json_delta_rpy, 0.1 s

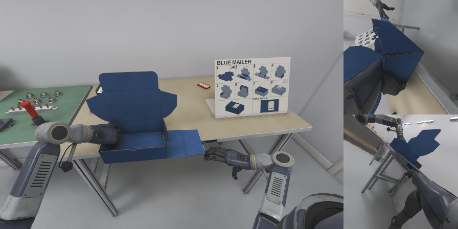R 400 -316 771, 28 42 -87, 49 71 50, 96, tips 15 -36 106, 21 129 107, 4 130 108, -13 131 104, -31 125 83. L 598 125 883, 68 0 -73, 14 98 13, 8, tips 14 -35 124, 21 -62 124, 4 -55 126, -13 -56 121, -28 -57 110. Base. Camera 114 -23 1361, 76 -20 -62, -26 -97 0

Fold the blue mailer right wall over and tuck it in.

{"right": {"position": {"x": 4.7, "y": 6.6, "z": -0.1}}, "left": {"position": {"x": -0.9, "y": -0.4, "z": -0.2}, "grip": 0.00, "thumb": {"thumb_x": 0.0, "thumb_y": 0.9, "thumb_z": 0.0}}}
